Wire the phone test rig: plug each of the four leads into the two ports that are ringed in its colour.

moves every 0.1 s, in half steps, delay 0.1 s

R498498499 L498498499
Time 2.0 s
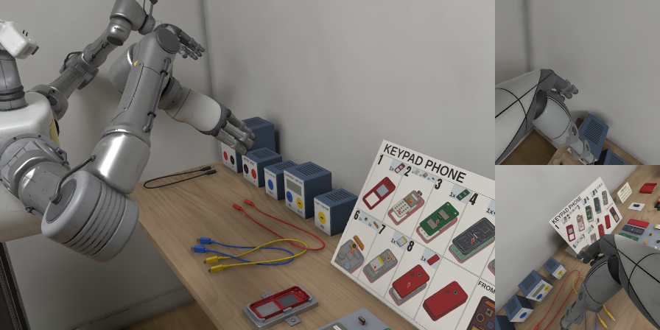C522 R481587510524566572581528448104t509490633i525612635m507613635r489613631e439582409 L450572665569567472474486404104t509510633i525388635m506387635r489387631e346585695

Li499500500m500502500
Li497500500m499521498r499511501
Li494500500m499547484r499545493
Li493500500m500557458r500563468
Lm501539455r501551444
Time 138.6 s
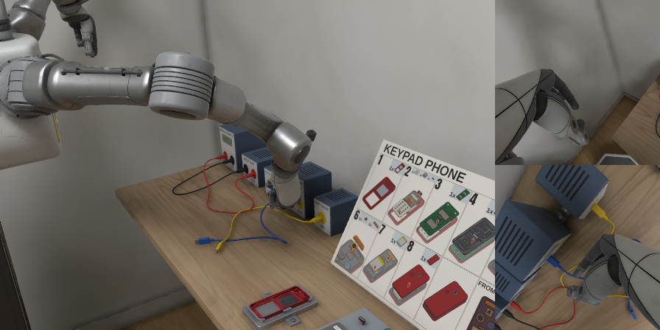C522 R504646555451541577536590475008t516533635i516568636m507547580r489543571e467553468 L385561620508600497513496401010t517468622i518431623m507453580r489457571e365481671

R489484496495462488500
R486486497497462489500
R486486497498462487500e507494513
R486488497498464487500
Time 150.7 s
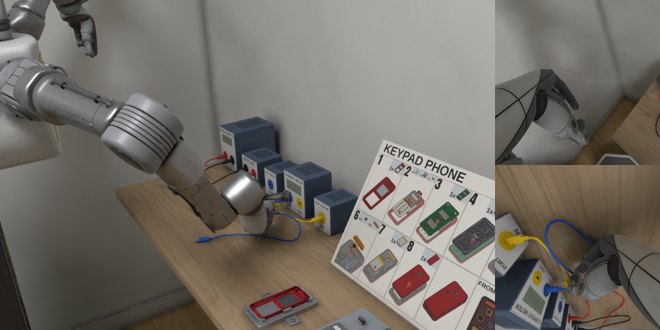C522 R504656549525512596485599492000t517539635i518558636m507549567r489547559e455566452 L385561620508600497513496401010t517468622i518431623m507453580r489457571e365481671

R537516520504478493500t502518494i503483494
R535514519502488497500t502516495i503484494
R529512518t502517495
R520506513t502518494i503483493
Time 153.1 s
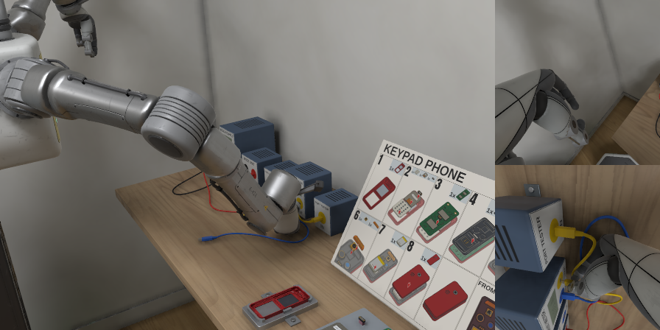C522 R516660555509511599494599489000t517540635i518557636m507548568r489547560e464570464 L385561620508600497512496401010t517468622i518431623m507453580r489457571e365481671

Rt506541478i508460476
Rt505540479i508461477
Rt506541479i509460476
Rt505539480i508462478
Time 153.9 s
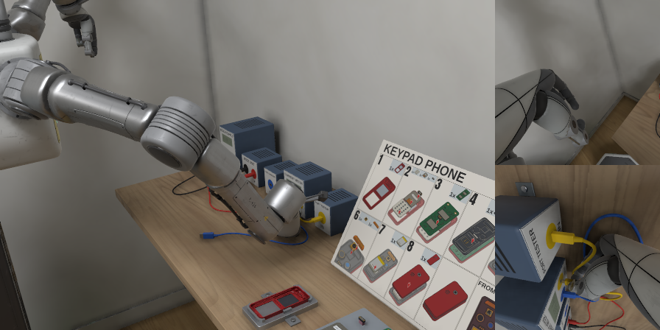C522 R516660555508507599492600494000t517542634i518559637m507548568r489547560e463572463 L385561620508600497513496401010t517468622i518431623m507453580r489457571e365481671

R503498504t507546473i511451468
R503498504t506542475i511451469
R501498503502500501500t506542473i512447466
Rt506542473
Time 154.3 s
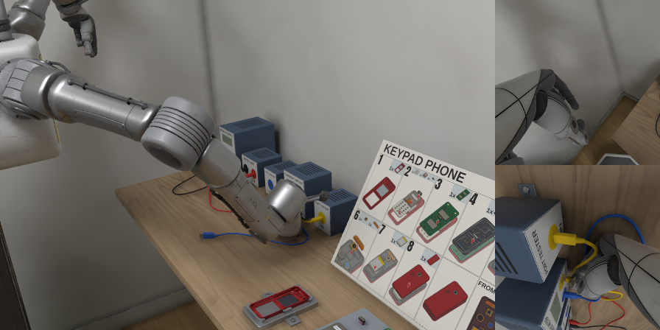C522 R517660555509507599492599494000t518546633i517562637m507548568r489547560e464572464 L385561620508600497512496401010t517468622i518431623m507453580r489457571e365481671

Rt506542473
Rt506542474
R498494503496500495500t506542474
R497490505487502491500t506542474
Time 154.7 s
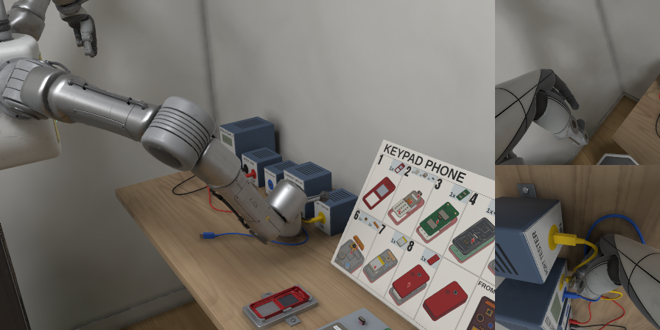C522 R517660555509508599493599493000t518546633i517562637m507548568r489547560e464572464 L385561620508600497513496401010t517468622i518431623m507453580r489457571e365481671

R495488504483502489500t506542474
R495486504481500489500t506541474
R495488504486500492500t506541474
Rt506541474
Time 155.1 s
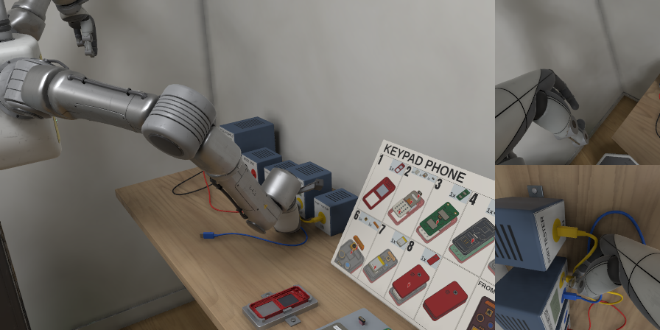C522 R517658556510518598500598482000t518547633i517563637m507548568r489547560e465565464 L385561620508600497513496401010t517468622i518431623m507453580r489457571e365481671

Rt506540474i512447466
Rt505537478i511450471m500500499
Rt504530484i509457478m500501499r500500499
Rt502523489i507464484m500501498r500501498
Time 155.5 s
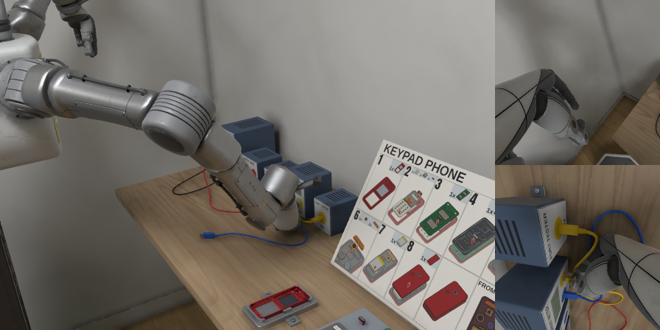C522 R517658556510519598500598481000t518546633i517563637m507549567r489547560e465565464 L385561620508600497513496401010t517468622i518431623m507453580r489457571e365481671

R499498502498500499500t502519492i506468487r500500499
R500496504t502520492m500499500
R503496506498500499500t503525489i506467485
R505496507497500498500t503530486i507463482m500500501r500500501
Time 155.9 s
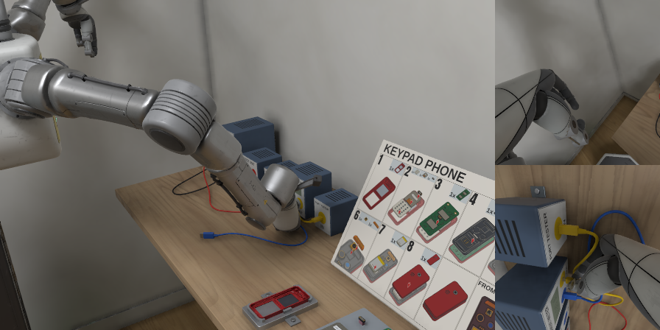C522 R517659556510520597500598480000t517543634i517561637m507549567r489547559e465565465 L385561620508600497512496401010t517468622i518431623m507453580r489457571e365481671

R506494510t504535482i508459478
R508494511497500496500t505539479i509455474
R508494511t506542475i511451469
Rt507544472i512449466
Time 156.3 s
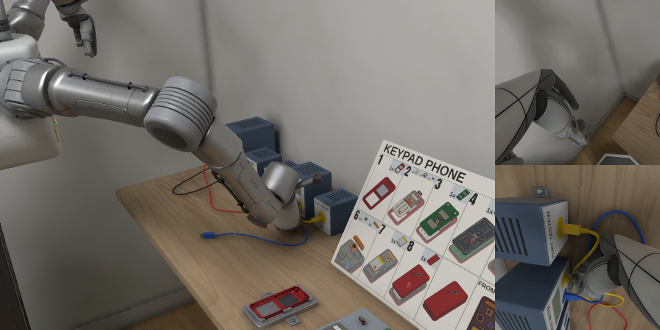C522 R517658556511521597502598478000t518545634i517561637m507549567r489547560e466564466 L385561620508600497512496401010t517468622i518431623m507453580r489457571e365481671

R506496510t506544473
Rt506542474
Rt506541474
R507498508t506541474
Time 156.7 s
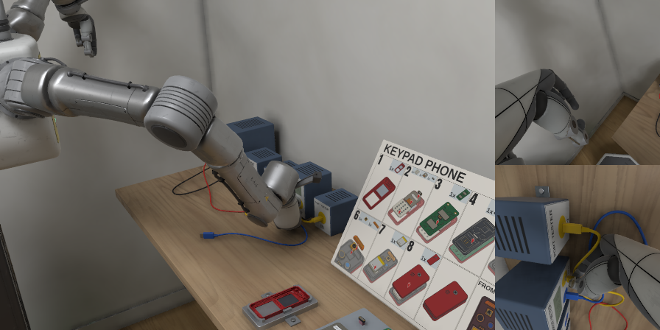C522 R517658557511521597502598478000t518547633i517563637m507549567r489547560e466564466 L385561620508600497512496401010t517468622i518431623m507453580r489457571e365481671

R510498510t506541474
R512498511t506541474i512446466
R515496515t506541474
R516496516t506541474
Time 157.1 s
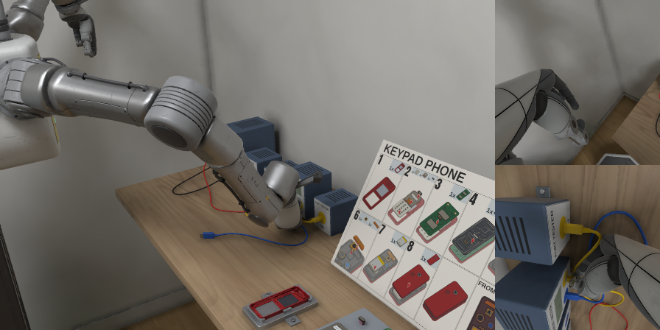C522 R518658557511521597502598478000t518547633i517564637m507549567r489547560e466564467 L385561620508600497512496401010t517468622i518431623m507453580r489457571e365482671

R518496517t505540475
R516498516t505540475
Rt506540475
Rt506540475
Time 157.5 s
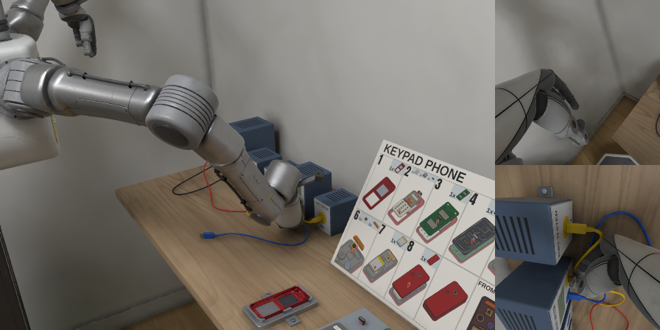C522 R519658557511522597501598478000t518548633i517564637m507549567r489547560e467564468 L385561619508600497512496401010t517468622i518431623m507453580r489457571e365482671

R515498515t506540475
Rt506540475
R511498513t506540475
R503500506t505540475
R496500503t505538476i512447467m500499501
R496504503t503524487i508462481m500498503r500498503
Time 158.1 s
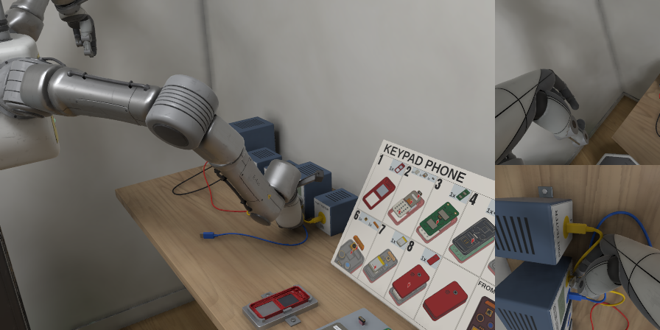C522 R518658557511522597501598478000t518548633i517564637m507549567r489547560e466564467 L385561620508600497513496401010t517468622i518431623m507453580r489457571e365482672

R496504503t499500498i502489494m500496506r500499505
R498504503t498487501i500506498m500500508r500498507
R498502503t498487501i499508498m500500506r500499506
R497498496t498487502i499509500r500499505
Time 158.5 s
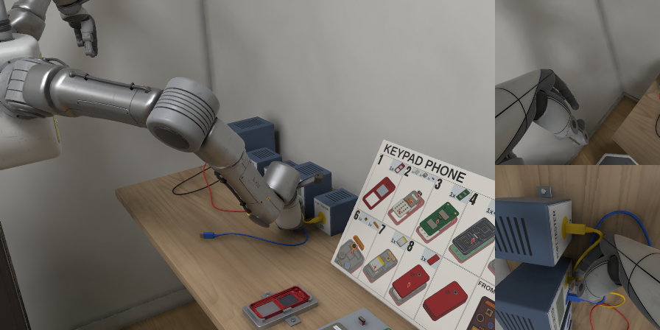C522 R518659558511521597502598478001t517538633i517564635m507547575r489545566e466565467 L386561620508600497513496401010t517468622i518431623m507453580r489457571e365481671

R495494488t499495501i499504501m500500502r500499504
R494492474t500500501m500500502
R493486467500500500500t501503500m499500503
R490476472502506501500i500498500
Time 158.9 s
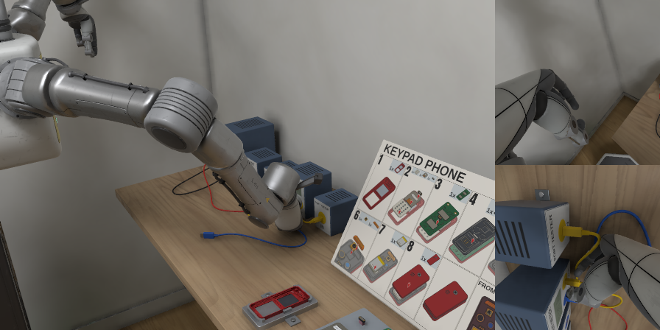C522 R518658554511522597502598478011t515531635i516570636m507547578r489544571e464563463 L385561620508600497513496401010t517468622i518431623m507453580r489457571e365481671

R489472483502508501500
R491482491
hold
hold
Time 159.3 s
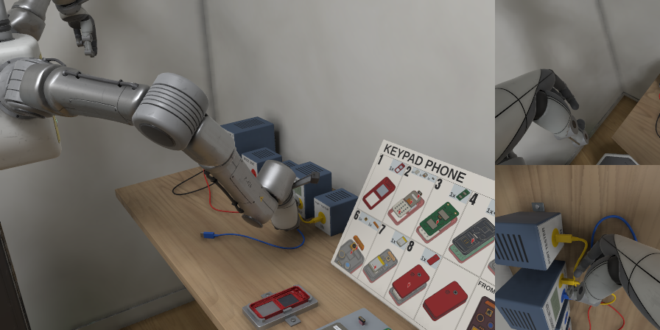C522 R517655550515521597500598479009t516533635i516569636m506547580r489544571e462561460 L385561620508600497513496401010t517468622i518431623m507453580r489457571e365481671

R499498502
R496494500501506503500
R489486496502518505500
R482478492503530506500
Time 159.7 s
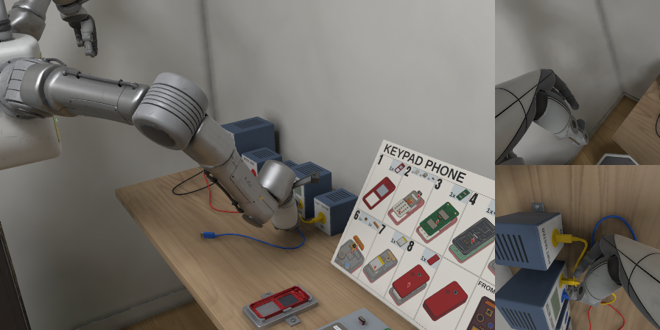C522 R517654550517521596498598479009t516533635i516569636m506547580r489544571e461560459 L386561620508600497513496401010t517468622i518431623m507453580r489457571e365481671

R477478492502536508500
R478478495502538508500
R479480497503538511500
R477480496503536511500
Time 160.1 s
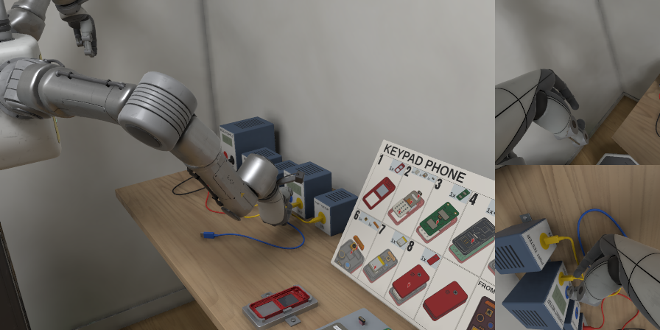C522 R514650548540521589488598483009t516533635i516569636m506547580r489544571e456559453 L385561620508600497512496401010t517468622i518431623m507453580r489457571e365481671

R477480496502536513500
R477482496502536513500e487506486
R478482499504536514500e491506488
R476484498504534514500
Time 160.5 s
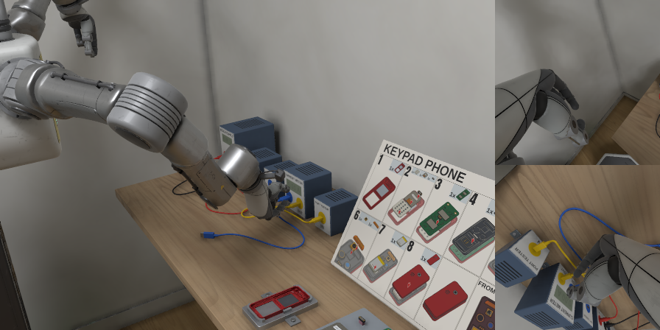C522 R510647547560524576475596489009t516533635i516569636m506547580r489544571e453559450 L385561620508600497513496401010t517468622i518431623m507453580r489457571e365481671

R478482499503534515500
R477486501503534515500
R478484502503536515500
R478486502502536517500
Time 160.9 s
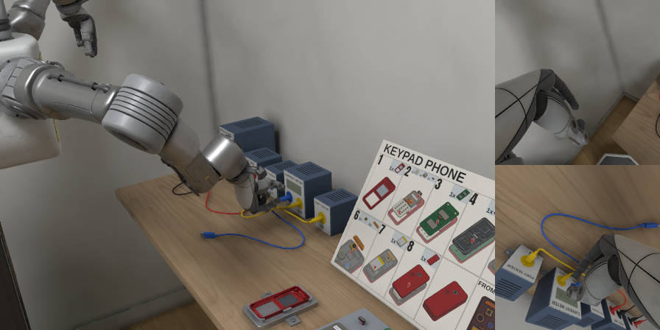C522 R507644546574530560463593500009t516533635i516569636m506547580r489544571e453558449 L385561620508600497513496401010t517468622i518431623m507453580r489457571e365481671

R478486502502534517500
R477486504502532517500
R478488502503532520500
R480488503503534520500i500499500
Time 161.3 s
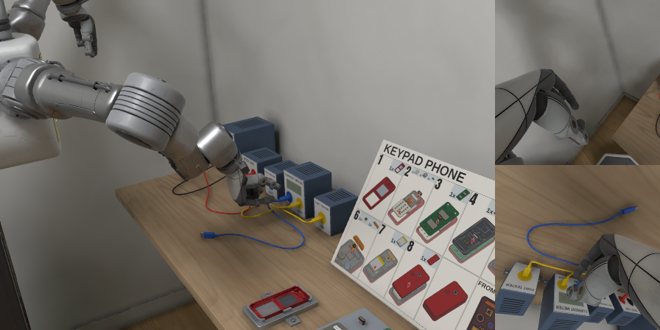C522 R503642545583539541453587512009t516533635i516569636m506547580r489544571e455557451 L385561620508600497513496401010t517468622i518431623m507453580r489457571e366481671

R480488503503534520500
R480488503503532520500i501500500
R481490501503532520500
R481490501503532520500
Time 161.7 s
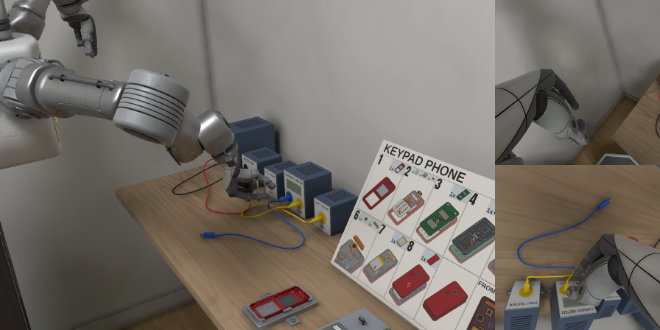C522 R499640544583551522445579526008t516533635i517568636m506547580r489544571e457556454 L385561620508600497513496401010t517468622i518431623m507453580r489457571e366481671

R480490503504532523500i499500500
R483492502504532523500
R483492502504530523500
R483494502504530523500
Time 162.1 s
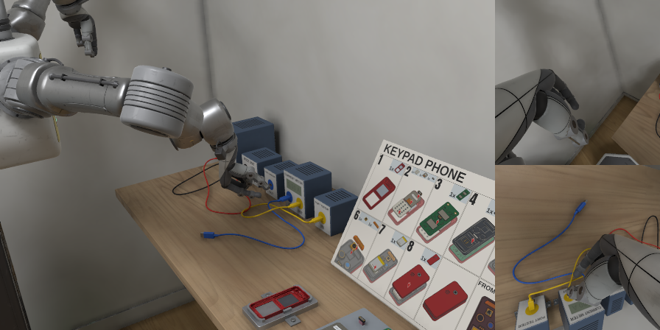C522 R496639543577563504441570541008t516533635i517568636m506547580r489544571e459555456 L385561620508600497513496401010t517468622i518431623m507453580r489457571e366481671

R483492502504530521500
R484494500504530523500
R484494500505530523500
R485494503505530523500
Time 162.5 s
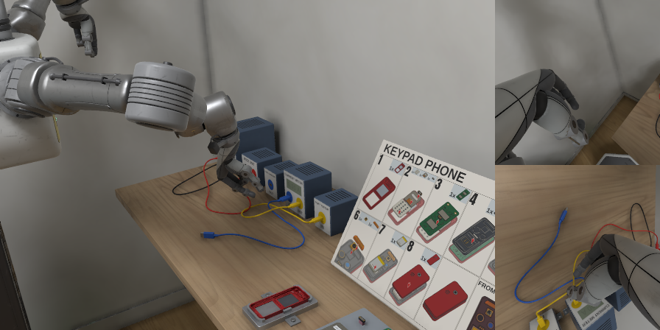C522 R492639543565575491441558556008t516533634i517568636m506547580r489544571e460553457 L385561620508600497513496401010t517468622i518431623m507453580r489457571e366481671

R486496501505530523500
R484498500505530523500
R485498498505530523500
R485498498506528526500
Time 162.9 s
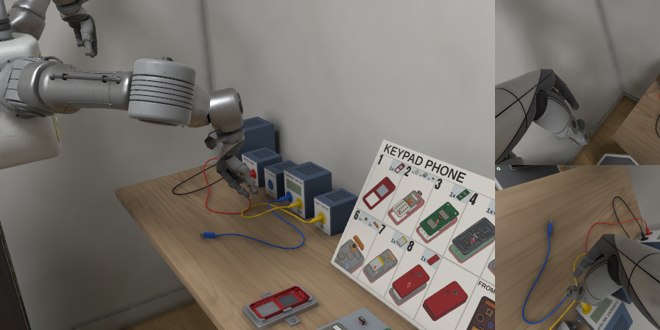C522 R489639543549585481446546571008t516533634i517568636m506547580r489544571e460552458 L385561620508600497513496401010t517468622i518431623m507453580r489457571e366481671

R487500499506528526500
R487500499507528524500
R487502499507528524500
R486502497507528524500
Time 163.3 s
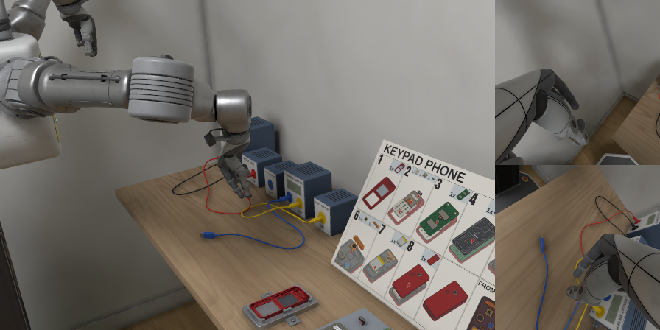C522 R485640542528593478455533583008t516533634i517568636m506547580r489544571e460551457 L385561620508600497512496401010t517468622i518431623m507453580r489457571e366481671

R485504498507528524500
R486506497507528524500
R486506497506528526500
R486508497508528527500
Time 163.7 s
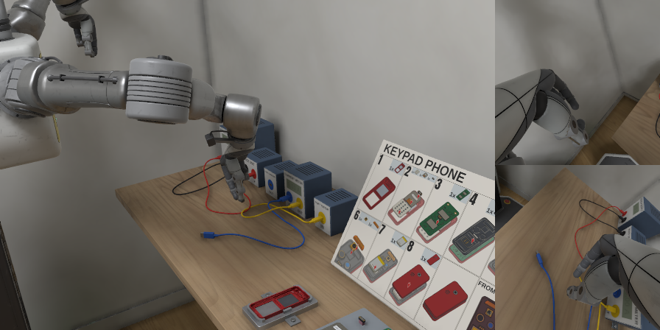C522 R482642541506598479468522592008t516533634i517568636m506547580r489544571e459552456 L385561620508600497513496401010t517468622i518431623m507453580r489457571e365481671

R486510497509526525500e497502496
R487512495509526525500e500504500
R487512495509526525500
R486514497508526527500
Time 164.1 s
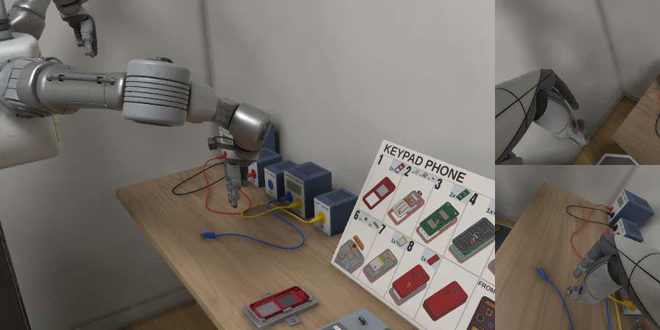C522 R479644541483598486483511598008t516533634i517568636m506547580r489544571e458552455 L385561620508600497513496401010t517468622i518431623m507453580r489457571e365481671

R487516495508526527500
R487520495509526525500
R488522493509528525500
R490524494509526525500
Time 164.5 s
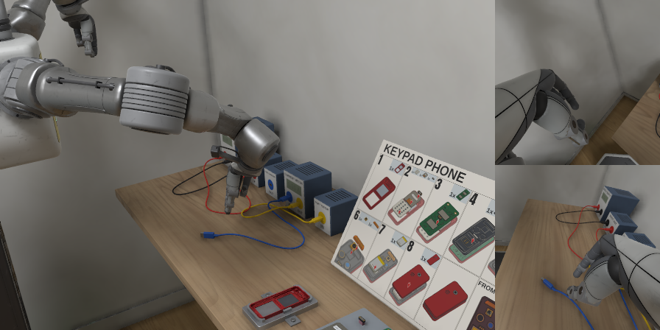C522 R475648540463593497501504600008t516533634i517568636m506547580r489544571e457556453 L385561620508600497512496401010t517468622i518431623m507453580r489457571e365481671

R491522495508522523500
R492522498506516517500
R496520500503510511500
R496516500502506505500
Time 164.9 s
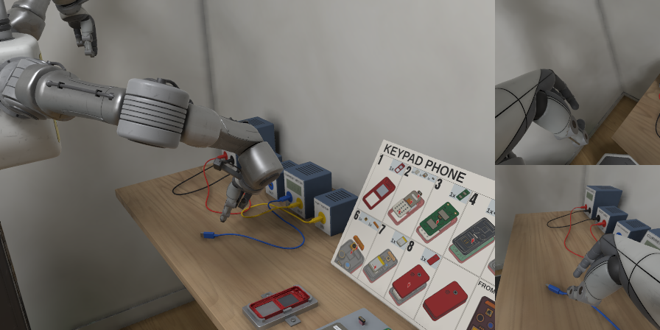C522 R474653539450586508515500599008t516533634i517568636m506547580r489544571e456561453 L385561620508600497512496401010t517468622i518431623m507453580r489457571e365481671

R496508500
hold
hold
R483506502500502500500
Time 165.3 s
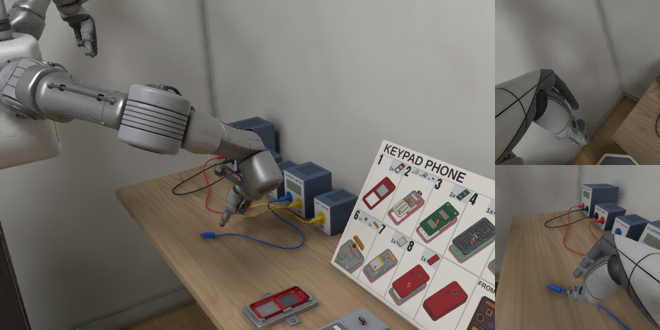C522 R473655539448585509517500599008t516533634i517568636m506547580r489544571e456562453 L385561620508600497513496401010t517468622i518431623m507453580r489457571e365481671

R469516503501504498500
R457528504499508497500
R454534504497510496500
R463534505497508496500e500508500
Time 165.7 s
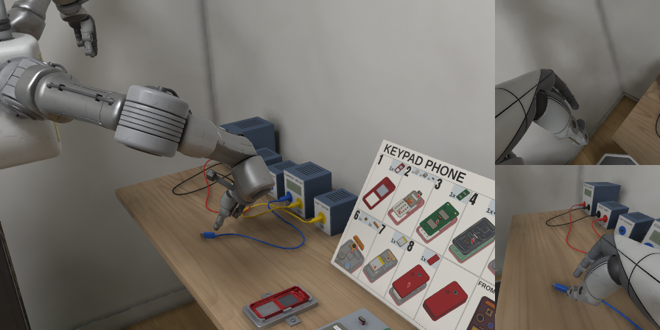C522 R467659540450586511521500598008t516533634i517568636m506547580r489544571e455563451 L385561620508600497513496401010t517468622i518431623m507453580r489457571e365481671

R477530504499504497500e503508502
R487522502e504512505
R495514502e504510505
R497506501
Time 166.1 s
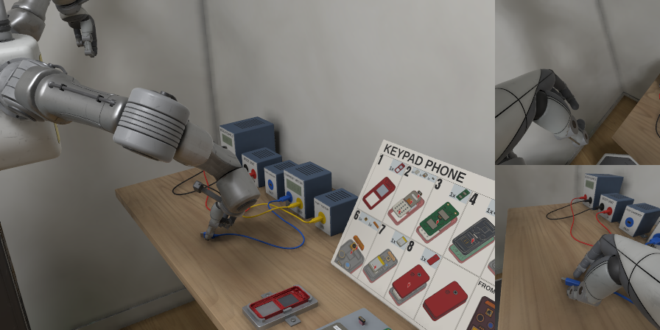C522 R463665540451586512523500597008t516533634i517568636m506547580r489544571e455564452 L385561620508600497512496401010t517468622i518431623m507453580r489457571e365482671

R498502499t500502500i500497500
R498502499501500498500t501505500i501494500
Rt501505500i501494500
Rt501506500i501494500
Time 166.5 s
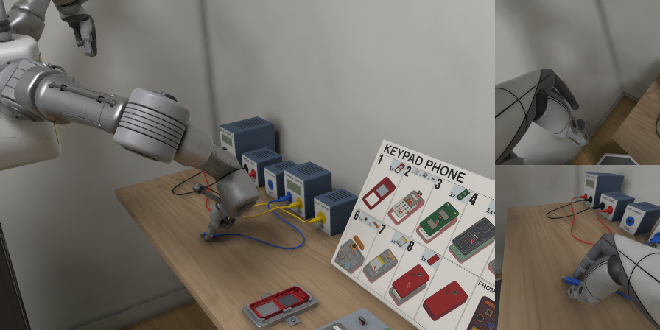C522 R463665540451587512523500597005t516534635i517564636m506547580r489544571e455564452 L385561620508600497512496401010t517468622i518431623m507453580r489457571e365482671

Rt501506500i500494500
Rt501507500i500494500
Rt501508499i500494499
Rt501509498i501493498
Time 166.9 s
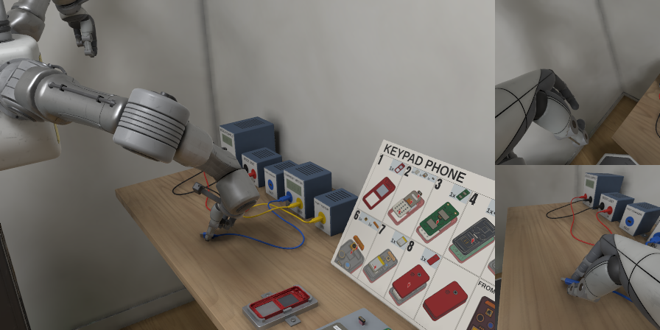C522 R463665540451587512523500597000t516537636i517559637m506547580r489544571e455564452 L385561620508600497512496401010t517468622i518431623m507453580r489457571e365482671

Rt502519493i503483493m501500498r500500498
Rt503529488i505474488m501500496r500500497
Rt504532486i506471485r500500497
R496496503t504530486m500500497r500500497
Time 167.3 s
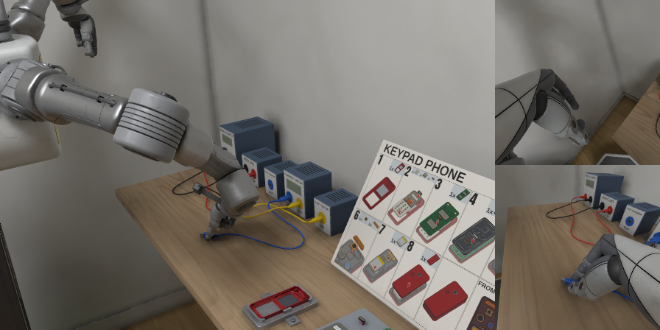C522 R463665540451587512523500597000t517539635i518557636m507547577r489544569e455564452 L385561620508600497513496401010t517468622i518431623m507453580r489457571e365482671

R496488503t503530487m500500497r500500497
R497472501t503526489i505474488m500500497r500500497
R497462501t501518494i503482493m500500497r500501497
R497458501t501514495i502486494m500500497r500501497
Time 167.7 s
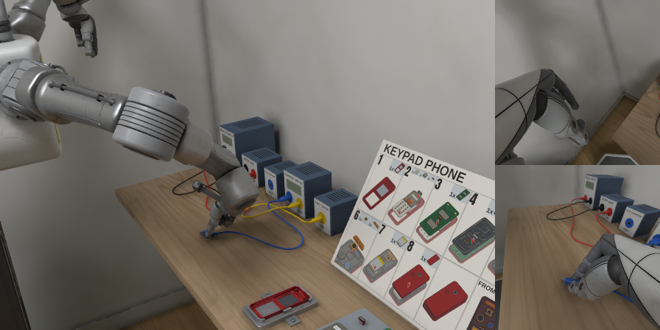C522 R463662540452587512523500597000t517540635i518558636m507547573r489544565e454561451 L386561620508600497513496401010t517468622i518431623m507453580r489457571e365482671

R497460501t501514495i503485494m500500497r500501497
R497474501t501514495m500500497r500501497
Rt501515495m500501497
Rt501515495r500501499
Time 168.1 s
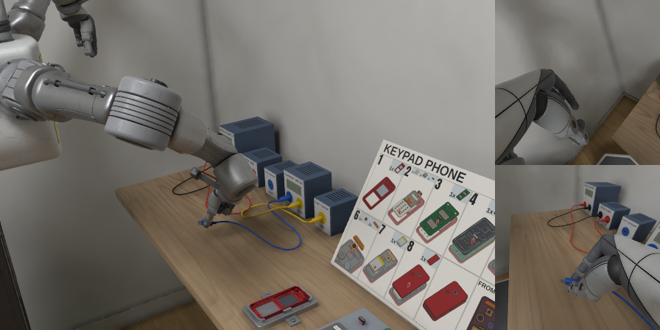C522 R463656540452587512523500597000t517539635i519558636m507547569r489545561e453558449 L385561620508600497513496401010t517468622i518431623m507453580r489457571e365482671

Rt501515495m500501499r500501499
R499498502499502502500t501517494i502483493
R501490503496506507500t502523492i503477490
R502482505493510512500t503524491i504476489
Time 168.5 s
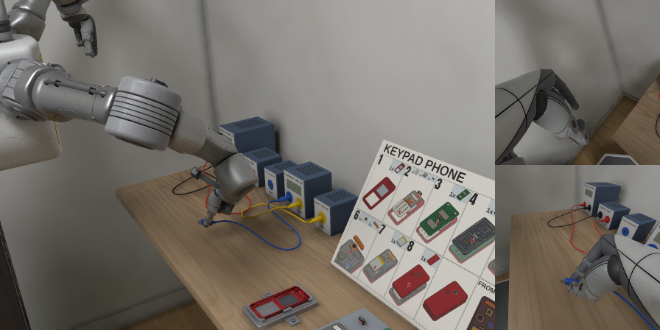C522 R463656540451586512524501597000t517539635i518558636m507548568r489546560e453558450 L385561620508600497513496401010t517468622i518431623m507453580r489457571e365482671

R507474513488516518500t502524491
R511472517485520524500t502523491e520482522
R514472524484522525500t502523491e524486527
R515476527483524523500t502523491
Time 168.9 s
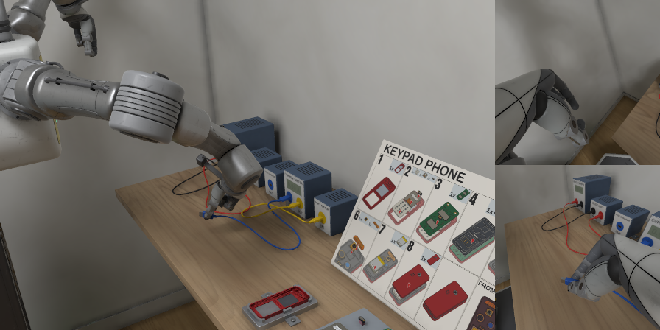C522 R465651543440579511535513593000t517540635i518558636m507548568r489546560e456554453 L385561620508600497513496401010t517468622i518431623m507453580r489457571e365481671

R517480528483526523500t502523491
R517482528485526524500t502523491
R517484528486528522500t502523491
R516486529485528519500t502523491
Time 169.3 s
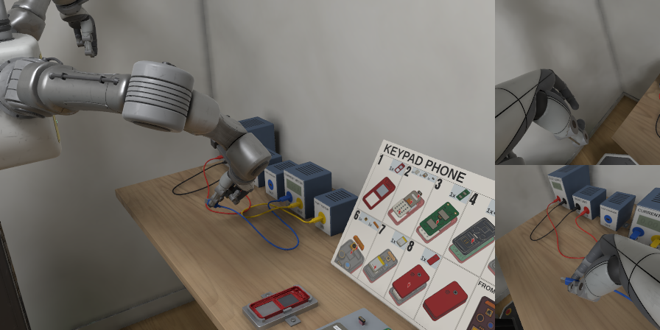C522 R469646549429569514547531582000t517540635i518558636m507548568r489546560e460553457 L385561620508600497513496401010t517468622i518431623m507453580r489457571e365481671

R516490529487528520500t502523491
R514492528487530520500t502523491
R514494528487530520500t502523491
R515496527489530519500t502526489i505473487
